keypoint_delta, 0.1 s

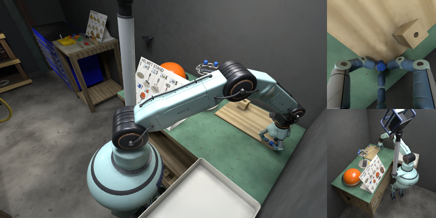R 551 712 539, 15 99 8, 84 -8 -54, 29, tips 0 -23 131, 19 11 131, -19 11 131. Base. Camera 738, -1 66 75, 100 1 0

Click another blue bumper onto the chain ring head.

R501509500496500503504500498t500499501i502501501m499501501 B500500500
